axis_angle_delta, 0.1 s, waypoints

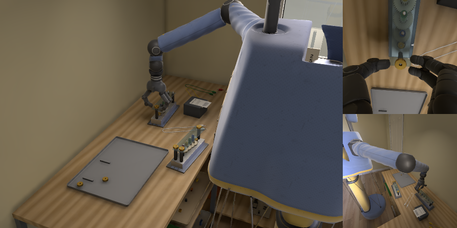R 693 -612 110, 1 0 -100, -100 -2 -1, 43, tips 0 -34 159, 15 32 160, -15 32 160. Base. Camera -69 1045 1127, 32 -80 -50, -93 -38 1

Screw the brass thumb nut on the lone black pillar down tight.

position: -0.8 1.9 0.0; gripper: 4.4; thumb: 0.0 0.0 0.0; index: 0.0 0.0 0.0; middle: 0.0 0.0 0.0
base: 0.0 0.0 0.0
